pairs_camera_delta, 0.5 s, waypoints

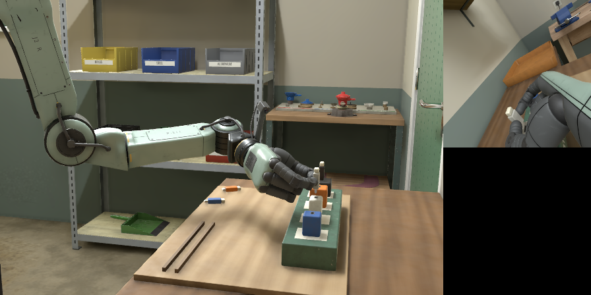R 189 72 1039, 90 39 -20, -29 21 -93, 5, tips 22 38 129, 25 70 131, 8 54 76, -14 52 67. Base. Camera 1201, 1 -98 -20

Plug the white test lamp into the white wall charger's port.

position x=+1 y=+13 z=+1 rotation rx=-0.8 ry=-3.0 rz=-0.2 grip=-4 thumb thumb_x=+1 thumb_y=+4 thumb_z=-1 index index_x=+1 index_y=-5 index_z=-2 middle middle_x=+0 middle_y=-1 middle_z=+0 ring ring_x=+0 ring_y=+0 ring_z=+0 | base forward=+0 left=+0 turn_left=+0.0
